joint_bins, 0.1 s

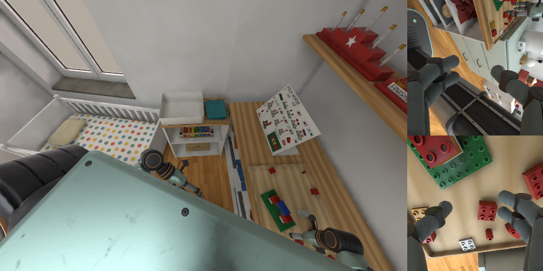R joints -33 40 104 35 -68 82, 241 -413 69, 0 0 -100, 31 -95 0, 58, tips 0 -38 146, 12 37 146, -12 37 147. L joints -38 15 139 59 -94 103, 192 93 272, -10 -72 -68, -3 -68 73, 39, tips 0 29 146, 12 -28 147, -12 -28 147. Torso joints 920. Base. Camera 114 26 868, 50 21 -84, 39 -92 0

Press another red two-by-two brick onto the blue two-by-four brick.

124 132 125 131 135 136 116 128 128 128 128 128 128 128 128 128 128 128 128 128 128 128 79 128 128 128 128 128 128 128 128 128 128 128 128 128
